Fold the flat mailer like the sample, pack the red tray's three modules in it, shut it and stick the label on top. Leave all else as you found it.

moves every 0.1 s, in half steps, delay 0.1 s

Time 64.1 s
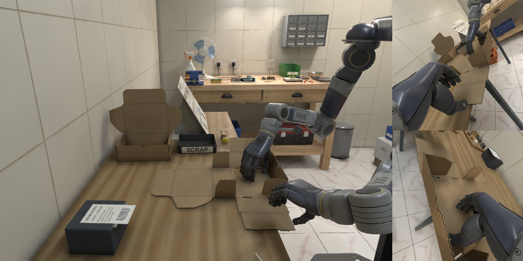C519 R556619473498600500429499430066t514510624i520589625m504594624r488592622l473593608e633593534 L560607400478588542540548422042t515482624i521425625m504425625r488424622l472423610e628591409

hold
L501502502
hold
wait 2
L498530506
L499560512
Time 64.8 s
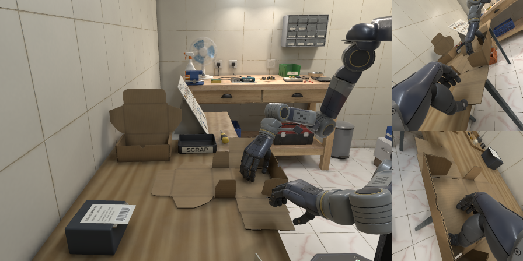C519 R556619473498600500429499430066t514510624i520590625m504594624r488592622l473593608e633593534 L560608400478588542540548422042t515482624i521425625m504425625r488424622l472423610e628591409

L502572517
L501562521
L500524531
L501482535
L501450529
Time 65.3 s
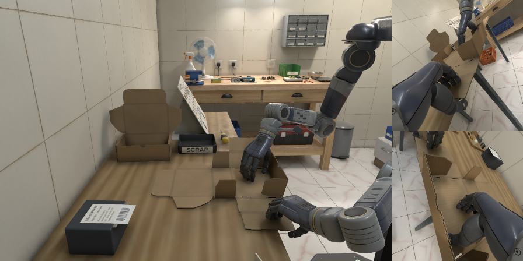C519 R555619473498600500429499430066t514510624i520589625m504594624r488592622l473593608e633593534 L560621405479588543540548422042t515482624i521425625m504425625r488424622l472423610e633593411

L498436522
L496434522t501499500
L495434528
L491438535500500500500t501498500
L489442541
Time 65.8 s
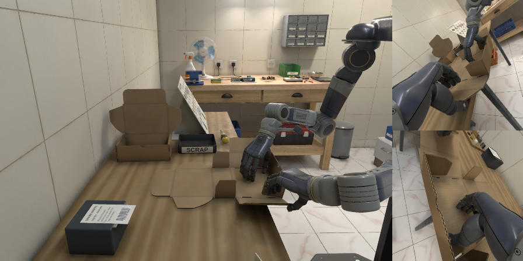C519 R556619473498600501429499430066t514510624i520589625m504594624r488592622l473593608e633593534 L559604413478588542540547422043t515483624i521425625m504425625r488424622l472423610e634594413

L488446544
L487450548
L486456554t500497500
L486462560
L490470563
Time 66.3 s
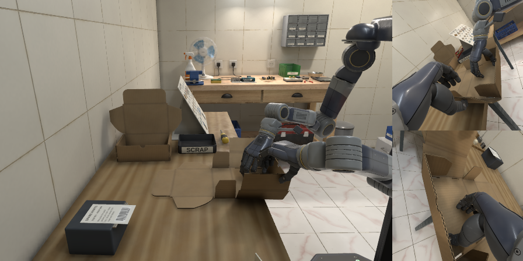C519 R556619473498600501429499430066t514510624i520589625m504594624r488592622l473593608e633593534 L556591424478588542541547422043t515483624i521425625m504425625r488424622l472423610e632593415

L492478556
L498498508
L507518456
L513534433
L513544433
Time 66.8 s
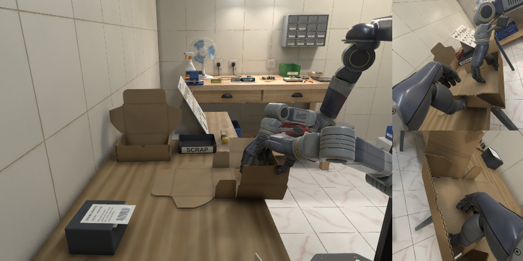C519 R556619473498600500429499430066t514511624i520590625m504594624r488592622l473593608e633593534 L555588429478588542541547422041t515481625i521425625m504425625r488424622l472423610e632593416

L514550440
L513552443t500499499
L511548441t500500499
L507538440t500501500
L504520462
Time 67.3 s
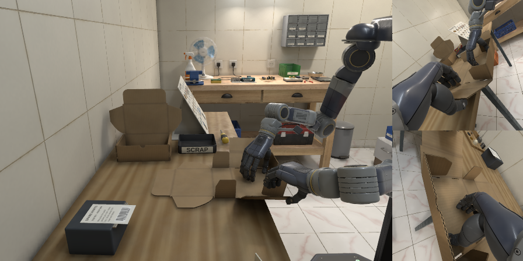C519 R556619473498600500429499430066t514511624i520590625m504594624r488592622l473593608e633593534 L559602411478588542540548422040t515480624i521425625m504425625r488424622l472423610e633593413

L501508488
hold
hold
hold
hold
Lt500501500i500499501
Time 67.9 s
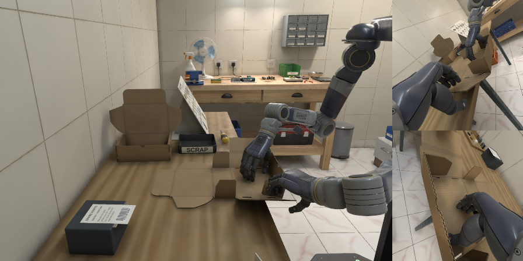C519 R556619473498600500429499430066t514510624i520590625m504594624r488592622l473593608e633593534 L559604407478588542540547422041t515481624i521425625m504425625r488424622l472423610e631593411

Lt500508501i499491502m500509497r500506498l500501499
Lt500519501i497480501m501524480r501520487l503516496
Lt500526499i495477499m502530459r502535464l506534481
Lt500523498i495479497m502521459r502529455l506535464
Lr502514463l505521458
Lm500500488r501502482l502506472
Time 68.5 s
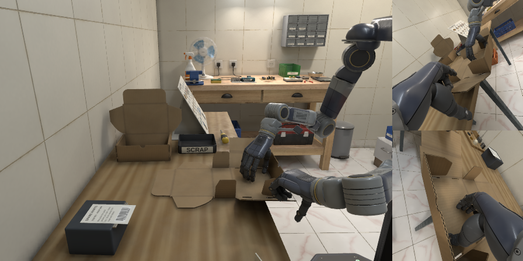C519 R556619473498600500429499430066t514510624i520590625m504594624r488592622l473593608e633593534 L559604407478588542540547422067t515509624i516397625m506456583r490461581l479460582e631593411

Lm500500495
Lt500501500m500500496r500500498
Lr500500498l500500498
L499488502t500492501i500508501r500499496l499499497
L499468502t500487501i500512501e484496504
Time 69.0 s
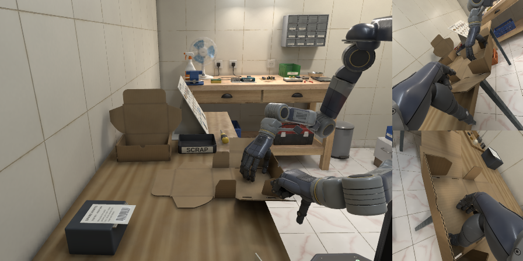C519 R556619473498600500429499430066t514510624i520590625m504594624r488592622l473593608e633593534 L559604407478588542540547422071t515512623i515396624m506456575r490461570l479462563e631593411

L499454502t500485501i500511500
L498452501498500499500i500506499
L490454508496504499500t500496499i500508499e483492485
L479458515492508500500t500497498i500512500e479488476
L472470522488512499500t500491500i500512500e474486474
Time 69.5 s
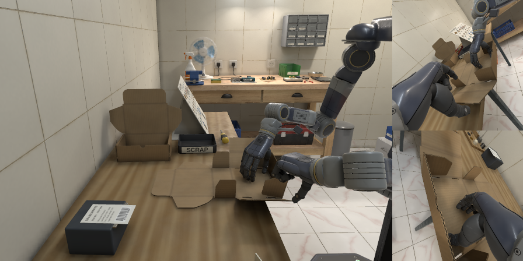C519 R556619473498600500429499430066t514510624i520590625m504594624r488592622l473593608e633593534 L558592408479589540539545420046t515496625i515413625m506457574r490460566l478461560e627591410

L464484526484514498500t500489500i500512500e471484476
L459494529482516499500t500489500i500512500e469482475
L457496530482518499500t500491500i500507500e466478481
L459498531482518499500t500491500i500505500
L459498531482516499500t500490500i500504500
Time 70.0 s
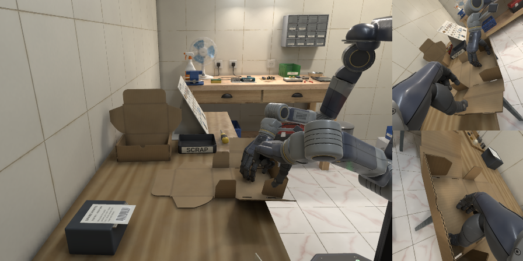C519 R556619473498600500429499430066t514510624i520589625m504594624r488592622l473593608e633593534 L548589415486595528527531409024t515482625i515430626m506457574r490460566l478461560e618586404

L458500533482516499500t501497499i501507499r500500499l501500499
L458498533481516501500t501484496i502520495m500500498r500500497l501500498
L459498531481516501500t500496499i500504499m500499500r500500499l500500499
L459500531482516499500t501485496i501511496m500500498r500500498l500500499
L459502531482516499500t499505502i498489503m500500501r500500501l500500501
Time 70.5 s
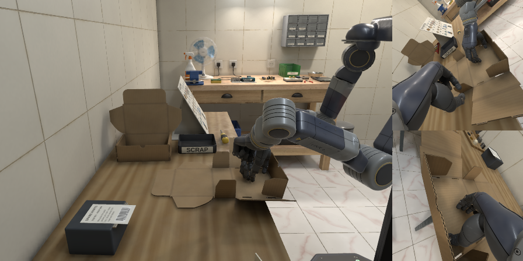C519 R556619473498600500429499430066t514510624i520590625m504594624r488592622l473593608e633593534 L537589423490599513512514402004t515468623i516443623m506456573r490460565l479461559e607578403

L461504531484516500500
L464508534486512498500r500500502
L466512535490508499500i500496500
L469518533494506500500
L472524534498504501500i500499500
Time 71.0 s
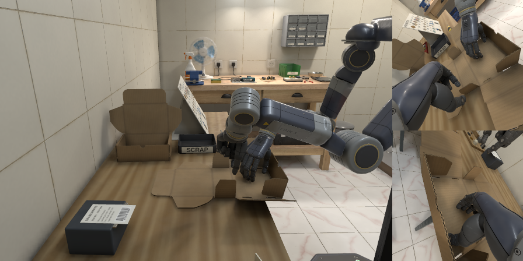C519 R556619473498600500429499430066t514510624i520590625m504594624r488592622l473593608e634593534 L527591431492600501500501400013t515473624i515434625m506456574r490460566l479461560e597568406

L475526533
L475526533
L481522526
hold
hold
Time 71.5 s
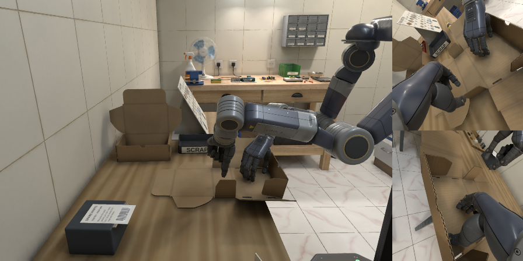C519 R556619473498600500429499430066t514510624i520590625m504594624r488592622l473593608e634593534 L521597438492600501499500400013t514473624i515433626m506456574r490460566l479461560e594565410

L500500500
hold
hold
L501516498t501498500i500502500
L501532496t501494499i501506499m500500499r500500499l500500499
L501540496t501499500i500501500m500500501r499500500l500501500
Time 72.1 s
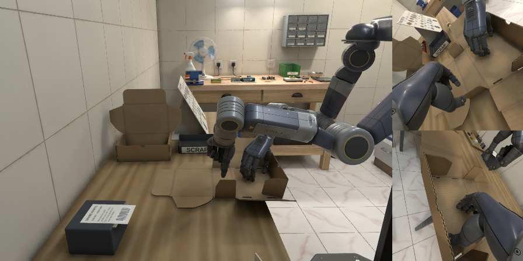C519 R556619473498600500429499430066t514511624i520590625m504594624r488592622l473593608e634593534 L521598439491600501499501400013t515473624i515434626m506456574r490460566l479461560e594565410

L499538496t500499500m500500501
L499538496t499501500i499498500m500500501
L501536496t500501500
L501522498r501500500
Ll501499500
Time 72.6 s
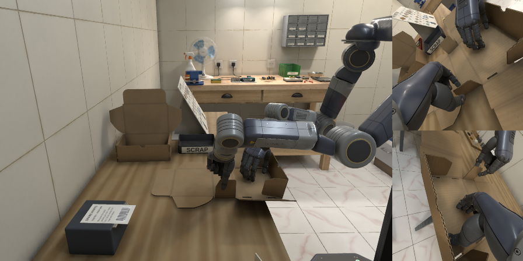C519 R556619473498600500429499430066t514510624i520590625m504594624r488592622l473593608e634593534 L521609437492600501499501400010t515471624i515435625m506457575r489460566l478461560e596567410

L499500502
Lt500496500i500503500
Li501504500
Lt500496500
Lt500496500i501504500
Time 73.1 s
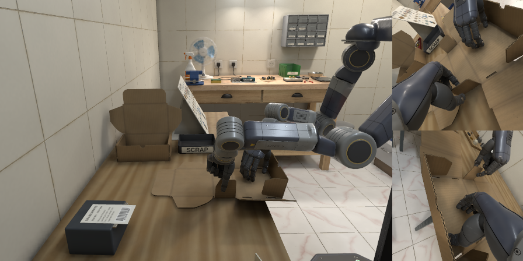C519 R556619473498600500429499430066t514510624i520590625m504594624r488592622l473593608e634593534 L521610437491600501499501400006t515468624i516438625m506457575r491460566l479461560e596567410

Li500504500
Lt500496500i500504500
Lt500496500i500504500
Li500504500
Lt499496500i500504500
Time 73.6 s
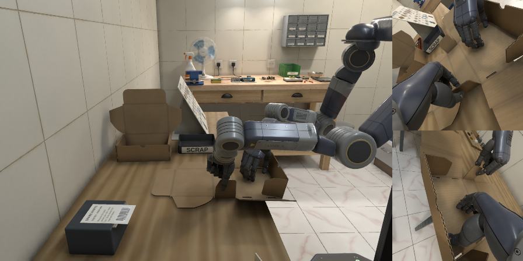C519 R556619473498600500429499430066t514510624i520590625m504594624r488592622l473593608e634593534 L521610437491600501499501400000t515463624i516443625m506457575r491460566l479461560e596567410

Lt500496500i501505500
Lt500499500i500502500
Lt501496498i501505498m500500499l500500499
Lt501492497i501509496m500500497r500500497l500500497
Lt501488496i502511496
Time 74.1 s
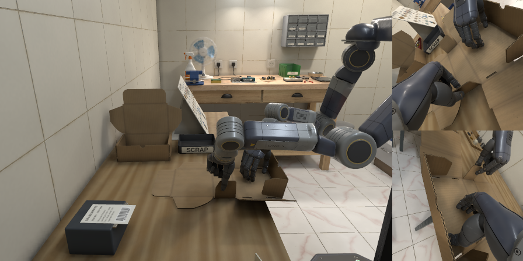C519 R556619473498600500429499430066t514510624i520590625m504594624r488592622l473593608e633593534 L521610437491600501499501400000t515461624i516446626m506456574r491460566l479461559e596567410

Lt501489496i502510496m500500497r500500497
Li502510496m500500497r500500497l501500498
L502500501m500500497l501500498
L508494502499500504500m500500497r499500497l500500498
L516490502498500508500m500500497r499500497l500500498
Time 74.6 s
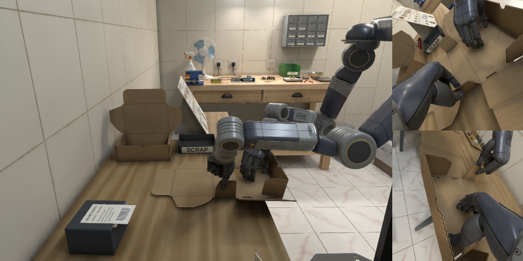C519 R556619473498600500429499430066t514510624i520590625m504594624r488592622l473593608e634593534 L521609437491600501499501400000t516460624i517447625m506456569r491460561l479460555e596567410

L522488502500500508500
R511534505504500491500 L524488502500500508500m500500497r500499497l500499498
L524490502500500508500
L526492503500502508500m500500497l500499498
L526494503500502508500
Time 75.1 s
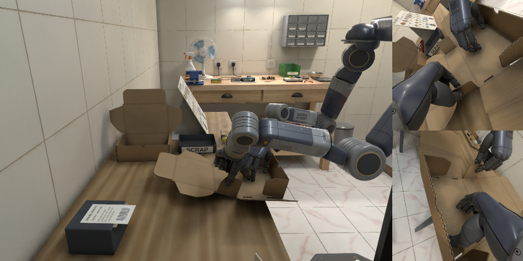C519 R556619473498600499429498430071t515506625i520590625m504594624r488592622l473593608e635593534 L526607438482598500499500400000t514460624i517447625m506456565r490460558l478459552e603575409

L526494503500500508500t504490497m500499498r500499499l500499499
L528498503500500508500
L528500503500500508500
L528502503500500508500r500498499
L529504501500500508500
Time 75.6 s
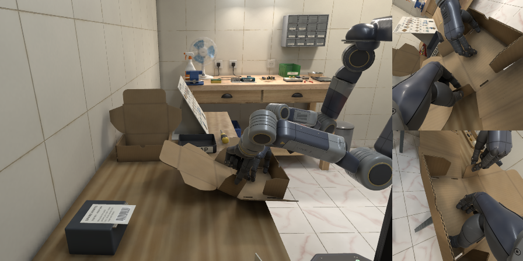C519 R556619473498600499429498430072t515505625i520590625m504594624r488592622l473593608e635593534 L532605438473596500499500400000t514460624i517447625m506455563r490459556l478458551e611582410

L527506501500502508500
L527508501500502506500
L527512501500500506500
L527514501500500508500
L525514500500500508500
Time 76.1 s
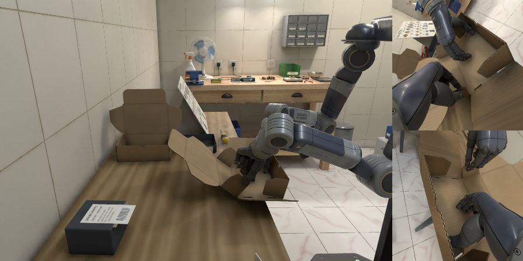C519 R556619473498600499429498430072t515505625i520590625m504594624r488592622l473593608e634593534 L538607438465594500499500400000t514460624i517447625m506455563r490457556l478458551e620588410

L523516500500502508500
L522518502500502508500t505489496
L520520501500500506500
L512514501501500504500
L506508502
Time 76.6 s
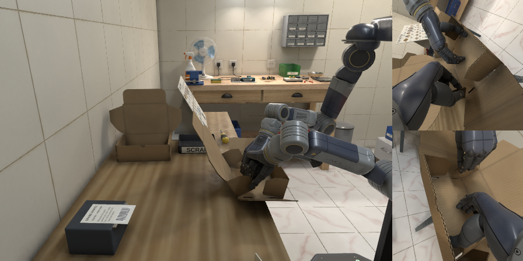C519 R556619473498600500429499430072t515505624i520590625m504594624r488592622l473593608e634593534 L543610438457590501499500400000t515460624i517447625m506455563r490457556l478458551e630592411

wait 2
Lt504486495i502514495
Lt506474488i505525487m500500501r499500501l501500501
Lt508463478i508536477
L502504501
L508506500499500502500t508463478m500500499r500500499l500500499
L513510497501500504500i508536477
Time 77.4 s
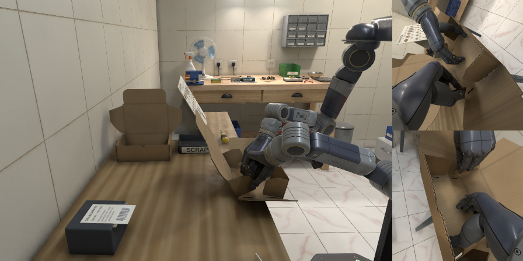C519 R556619473498600500429499430072t515505624i520590625m504594624r488592622l473593608e634593534 L543610438457590501499500400000t515459623i517448625m506455564r490457557l478458552e631592411

L515514498501500504500
L515516500499500504500
L514518502499500504500
L514520502499500504500
L512520501
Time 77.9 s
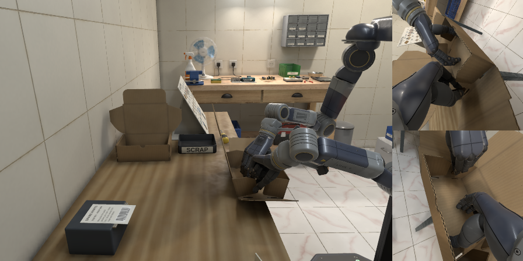C519 R556619473498600500429499430072t515505624i520590625m504594624r488592622l473593608e634593534 L546613438452587501500501400000t515458623i516447625m506455563r490457556l478458551e637594412

L510520501499500502500
L508516500
hold
L504506501499500498500
hold
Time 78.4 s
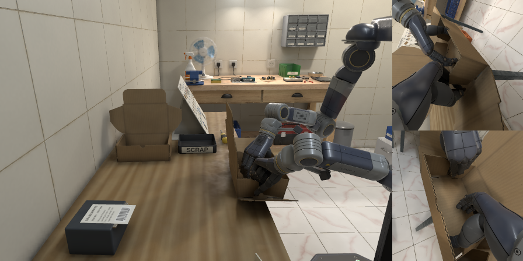C519 R556619473499600500429499430072t514505624i520590625m504594624r488592622l473593608e634593534 L547616438449586501500501400000t515458623i516447625m506455563r490457556l478458551e641595413

hold
R499490504 L506512502499500504500
R490448506e446480515 L508514500499500510500
R486408507t500497500e435472518 L506512500500500508500
R495396511t500503500i500494500m500496500r500497500l500496501e440468517
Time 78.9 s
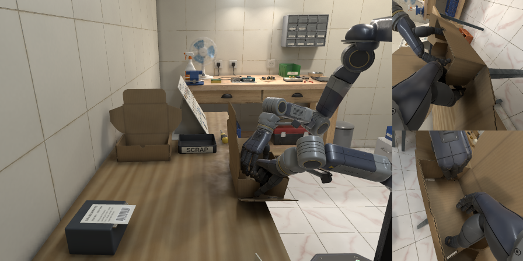C519 R554612474502600502429503430073t515504625i521591625m504592625r488592622l473593608e629591535 L548617438445583500500500400000t516458623i516447625m506455563r490457556l478458551e644596413

R498402524498494501500t500504500m500495500r500496500l500495501
R497416543491486504500m500495500
R497446567484472506500t500503500i500497500m500499500r500497500 Li509537476
R496474588480462507500t500513499i500493500m500496499
R495490598477458508500t500503500i500498500m500499500
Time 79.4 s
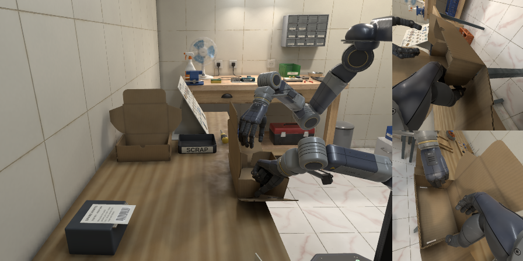C519 R553591485498600494440494420063t515508625i521584625m504587625r488587622l474585610e620586542 L548617438444583500500500400000t516458623i516447625m506455563r490457556l478458551e645596414

R493494597477458510500t500498500i500502500l500501500
R494494595477458510500
R494494595477458510500
R492496595477458510500l499502499
R494498595479460509500l499502499
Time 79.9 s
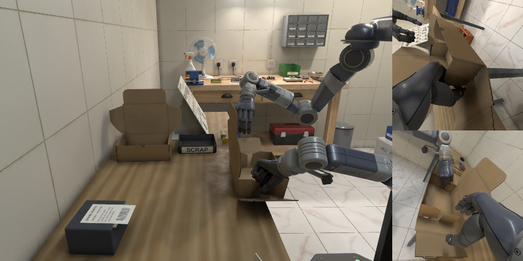C519 R551589511496595470477470407062t515508625i521585625m504586625r488587622l474585610e624584551 L548617438444583500500500400000t516458623i516447625m506455563r490457556l478458551e645596414

R496512596483470508500
R496528594490480506500l500501500
R499542591496490501500l500501500e488468536
R501544583
R501530550l500502499
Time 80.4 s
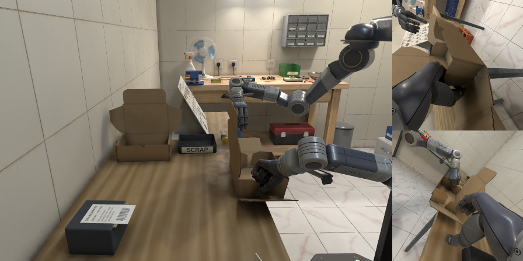C519 R550595537499591459497459409062t515508625i521585625m504586625r488587622l473584611e618575560 L548617438444583500500500400000t516458623i516447625m506455563r490457556l478458551e645596414

R502510515502500501500
hold
Rl500501500
Rl498505498
hold
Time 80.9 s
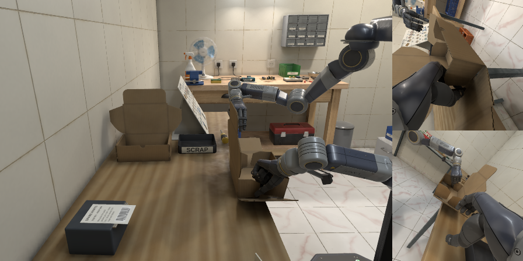C519 R550598541499591459497459409062t515508624i521585625m504586625r488587622l474583611e618573562 L548617438444583500500500400000t516458623i516447625m506455563r490457556l478458551e645596414

R503500497
Rl500501500
R503498497
hold
Rl500502499
hold
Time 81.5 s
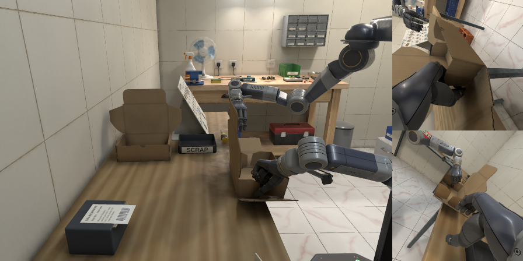C519 R550598541499591459497459409062t515508624i521585625m504586625r488587622l473585610e618573562 L548617438444583500500500400000t516458623i516447625m506455563r490457556l478458551e645596414

R501516496506500502500t500503500i500498500m500499500r500497500l499501499
R502548492515500500500t500511499i500494500m500497499l499502499
R503566482515500500500t500504500i500497500m500499500l499503498
R502566468512500501500t500499500i500501500m500499500
R501534457502498501500
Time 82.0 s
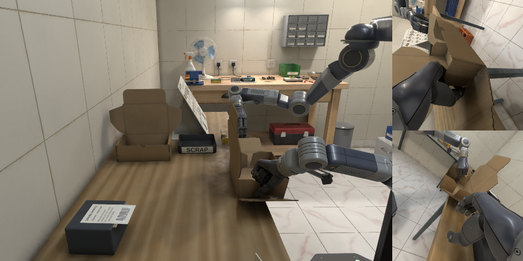C519 R550609538499594467497467406053t515514624i521581625m504584625r488584622l474583611e619575560 L548617438444583500500500400000t516458623i516447625m506455563r490457556l478458551e645596414

R501486449490498499500i500502500
R502454445484500500500
R503446441485500500500
R502450436489500501500
R503456433e502510486
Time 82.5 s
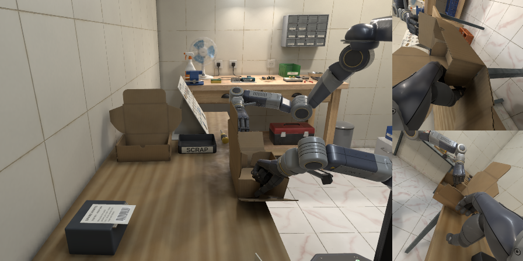C519 R550603524499591459498459409058t515511624i521583625m504584625r488584622l474583611e620579555 L548617438444583500500500400000t516458623i516447625m506455563r490457556l478458551e645596414

R503464426e500508485
R504472422
R503478426502500501500
R503484433508500500500
R503490441516500500500m500500501
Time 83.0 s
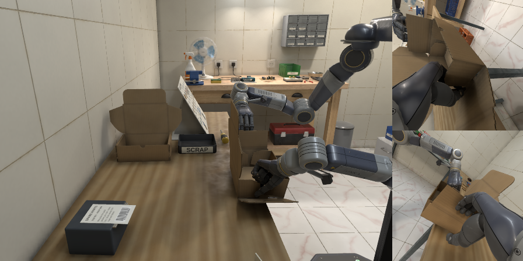C519 R550595506499591459498459409058t515511624i521583625m504583625r488584622l474583611e620582550 L548617438444583500500500400000t516458623i516447625m506455563r490457556l478458551e645596414

R503498449523500500500 Lt507465479i509537475
R501506457525500500500
R502514461527500499500m500502500
R503518466527500501500
R501520471522500502500m501503500
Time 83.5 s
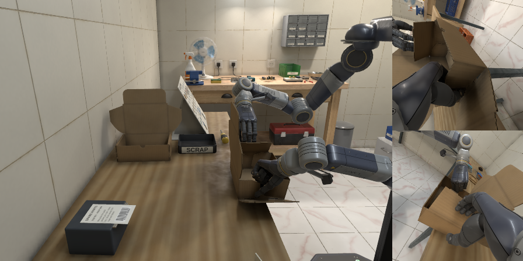C519 R551596493500598481498481402057t515511624i521582625m504582626r488584622l474583611e615581547 L548617438444583500500500400000t516459623i517448625m506455563r490457556l478458551e645596414

R502520478518500501500i500503501
R502520484516500500500m500502500
R501520488515500500500
R501520490515500500500
R502520492511500499500
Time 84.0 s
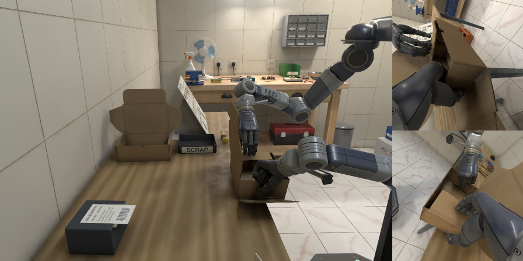C519 R551601489500600496498496400058t515511624i521584626m504583625r488584622l474583611e612579545 L548617438444583500500500400000t516459623i517448625m506455563r490457556l478458551e645596414

R501526496
R501530496t500503500m500501501r500497500l499501498e506504502
R502528494t501514498i500494499m500497500
R502522494t501525496i500488499m500493499r500495500l499497498
R503518495t501521497
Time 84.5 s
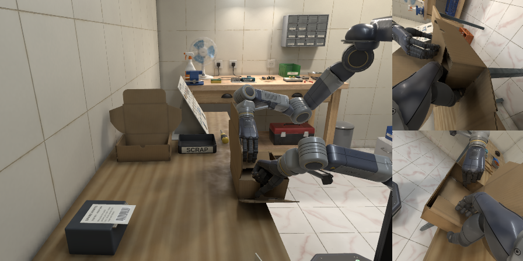C519 R550607487500600500498500400054t515514624i521583626m504582625r488582622l473583610e612580545 L548617438444583500500500400000t516459623i517448625m506455563r490457556l478458551e645596414

R503516497t500506500i500497500m500498501
R503514497t501509499i500493499m500492500r500492500l500493500
R503516497t501511498i500493499l500492500
R502520499t501514497i500492499m500492499r500493500l500493500
R502520501t501517495i500494499m500494499r500495500l500495500
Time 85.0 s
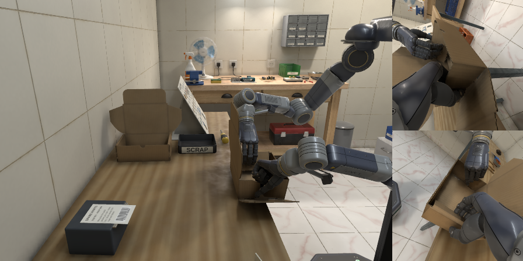C519 R550611487500600500498500400032t516526623i521572625m504574625r488573622l472575609e614581544 L548617438444583500500500400000t516459623i517448625m506455563r490457556l478458551e645596414

R502518501500500500500t502518495i500495499m500496500
R502514501t502518494i500495499m500496500r500496500l500497500
R501512502t502516495i500494499m500496500l500497500
R501510502t501516495i500494499m500495499r500495499
R501510502502500499500t501516495i500493499m500495499r500495498l500498500
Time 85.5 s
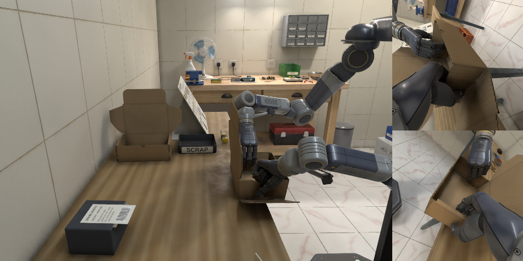C519 R550614489500600500498500400017t516534621i521566624m504567624r488567622l472569609e615581544 L548617438444583500500500400000t516459623i517448625m506455563r490457556l478458551e645596414

R501508502504500499500t501517495i499493499m500495499r500495498l500498500
R501506502506500500500t502517494i499492499m500494499l500498500
R501508502504498499500t502518493i499492498m500494499l500497500
R501510502502492501500t502519493i500490498m500493499l500497500
R501510504496492501500t502520492i500490497m500493498
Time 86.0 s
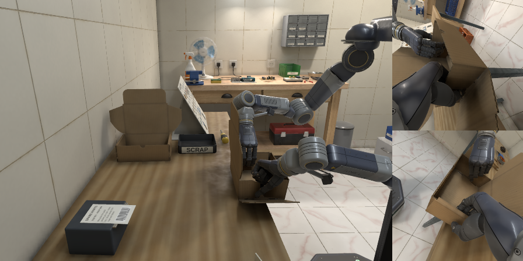C519 R550614489500600503500503400011t516538621i520564624m504564624r487565621l472566609e614581544 L548617438444583500500500400000t516459623i517448625m506455563r490457556l478458551e645596414

R500508506488496499500t502521492i500488497m500492498l500498500
R502506509480498499500t502522491i500487496m501491497
R501504511478500498500t502522490i500486496m501490497r500497499
R502502509478500498500t502523490i499483495m501488496l500498500
R502500509480500499500
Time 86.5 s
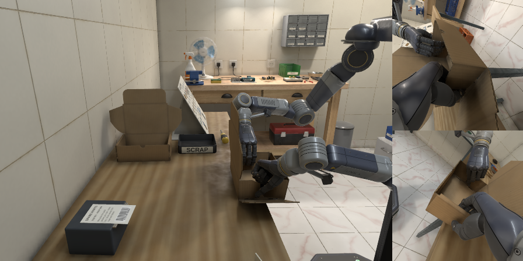C519 R550614490500600490503490401010t517540621i521565625m504565625r487565621l472564609e616582545 L548617438444583500500500400000t516459623i517448625m506455563r490457556l478458551e645596414

R500500506t502524488i499481493m500487494r501495499l501497500
R499500502504502501500
R500500500510502503500t502525487i500480492m500486493l501496499
R499500502506502502500
Rt502527486i499479492m501486494r500494498
